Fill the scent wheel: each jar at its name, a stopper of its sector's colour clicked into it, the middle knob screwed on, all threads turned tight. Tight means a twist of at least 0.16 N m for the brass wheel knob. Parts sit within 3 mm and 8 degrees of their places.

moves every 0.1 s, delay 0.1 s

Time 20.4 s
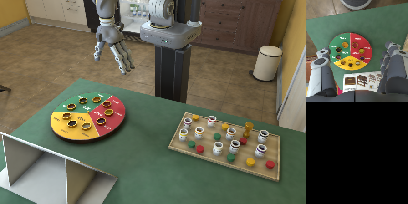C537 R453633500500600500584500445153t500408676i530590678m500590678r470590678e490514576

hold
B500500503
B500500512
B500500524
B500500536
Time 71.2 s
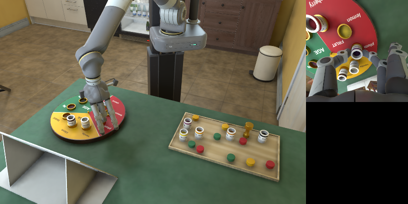C537 R440675457500600500553500415030t500472676i530602674m500525678r470595676e490543515

R503484500t500496500i500499500m500503500
R516480498t500493500i500511493m500508500r500514493
R530481496t500495500i500517488m500506500r500517491
R542487493i500517488r500520488
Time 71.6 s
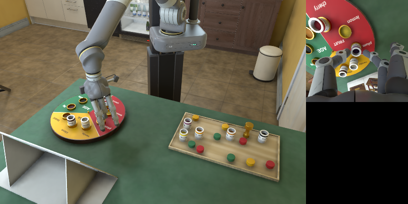C537 R443670457500600500553500415038t500468676i530604673m500529679r470598675e493540518

R549493492i500510492r500516489
R552497492i500509493r500513490
R552498492i500505496
R551499493i500504496r500504496
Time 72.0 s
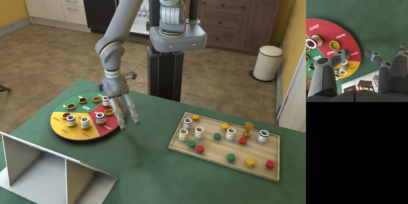C537 R464666454500600500553500415045t500465676i530621661m500533679r470620661e504534519

R551500492r500502498
R551501492
R552500492
R552500493
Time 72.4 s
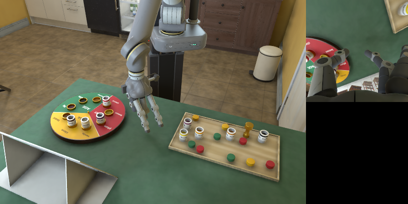C537 R486666450500600500553500415045t500465676i530624657m500533679r470624657e514531519

R551499492
R551500492e527500499
R551500492
R552500492
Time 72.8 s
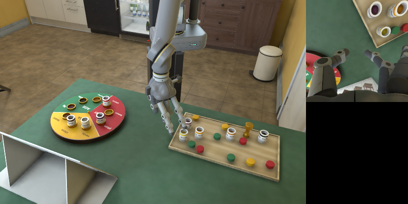C537 R509665447500600500553500415045t500465676i530624657m500533679r470624657e526530519

R551500492
R551500492
R551500493
R551500493
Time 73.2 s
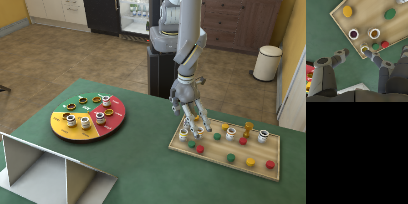C537 R532665444500600500553500415045t500465676i530624657m500533679r470624657e536532518

R551500492
R551500492
R551501492
R550502493
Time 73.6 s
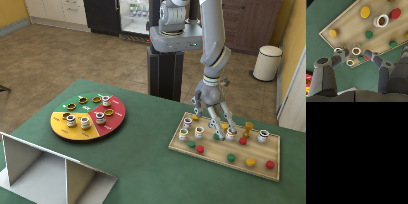C537 R555666440500600500553500415045t500465676i530624657m500533679r470624657e546535517

R548503493
R541505494
R531508495
R518510497
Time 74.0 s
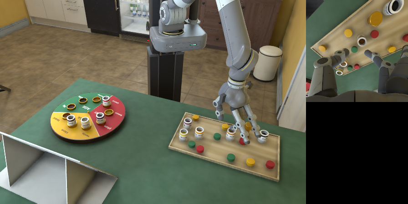C537 R575667437500600500553500415045t500465676i530624657m500533679r470624657e556541516

R507511499
R501507500
hold
hold
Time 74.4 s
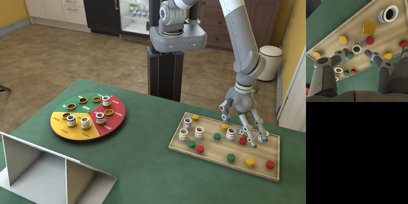C537 R580671437500600500553500415045t500465676i530624657m500533679r470624657e559544514

hold
hold
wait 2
R499504500
R499510499
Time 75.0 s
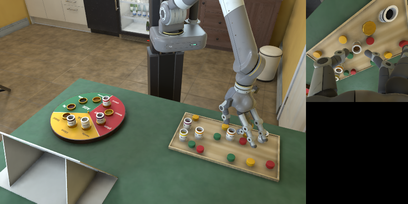C537 R580671437500600500553500415045t500465676i530624657m500533679r470624657e559544514

R500515499
R500517500
R500515501
R500509500
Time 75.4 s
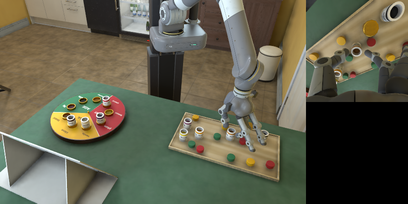C537 R580677436500600500553500415045t500465676i530624657m500533679r470624657e559547512

R500504500
hold
hold
hold
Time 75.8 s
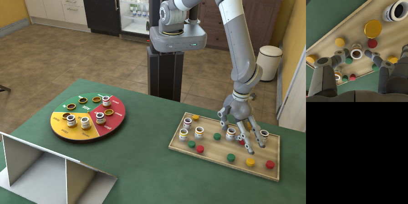C537 R580679436500600500553500415045t500465676i530624657m500533679r470624657e559548511

hold
Rt500508500m500491499
Rt500512500m500487499
Rt500512500m500487500
Rt500508500m500494500
Rt500504498i500498502m500492497r500498502
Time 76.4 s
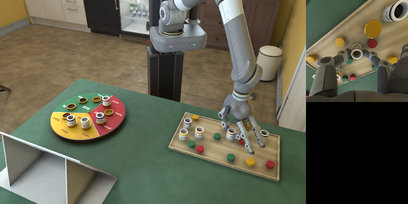C537 R580679436500600500553500415030t500472677i530624657m500525679r470624657e559548511

Rt500509496i500493506m500483493r500494505
Rt500514494i500493506m500476490r500493506
Ri500492506m500478491r500492506
R500495500t500516495i500492506m500476491r500492506
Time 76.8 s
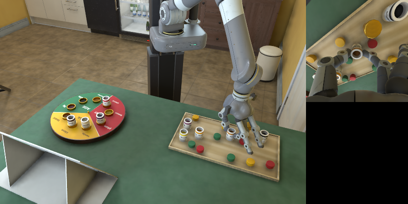C537 R580679436500600500553500415028t500473676i530618662m500524678r470619662e559548511

R499486500i500492506r500492506
R493474502500501500500i500492505r500492505
R483464503i500492505r500492505
R470464505500502500500i500492505r500492505
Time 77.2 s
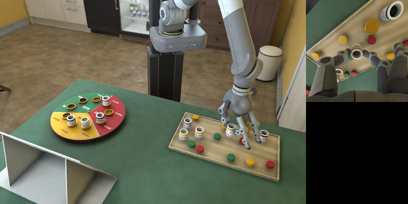C537 R578672437500600500552500415028t500473676i530608669m500524678r470609669e558545513

R457472507500503500500i500492505r500492505e482477515
R449482508501504500500i500492504r500492504
R448490509501505500500
R446496509500505501500i500496502r500495502
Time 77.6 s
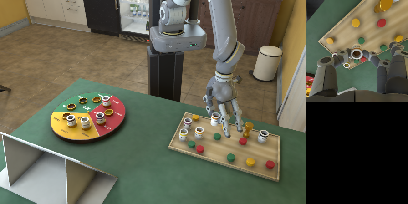C537 R559661440500600500548499412028t500473676i530599675m500524678r470599674e550535519

R445499510500505501500i500497501r500496502
R445499510501505500500
R445499509501505500500
R445500509501505500500
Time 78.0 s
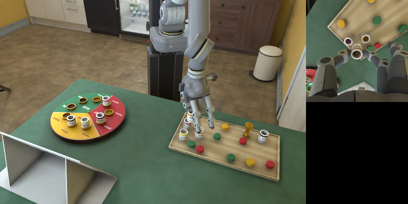C537 R535660444500600500541500409028t500473676i530595676m500524678r470595676e540530522

R446500509500505501500
R446500509500505501500
R445500510500505500500
R445500510500505500500
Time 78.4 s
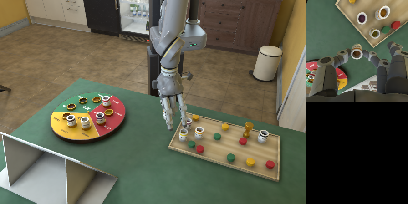C537 R511660448500600500534500406028t500473676i530595676m500524678r470594677e530528522

R445499509500505501500
R446499509500506501500
R446500509500506500500
R445500510500505500500
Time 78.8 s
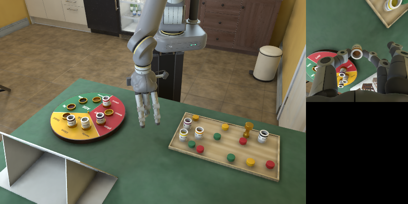C537 R486660452500600500526500403028t500473676i530595676m500524678r470594677e520528522

R445500510500505500500
R446500509500505500500e479507495
R445500509500505501500
R445500509500505501500
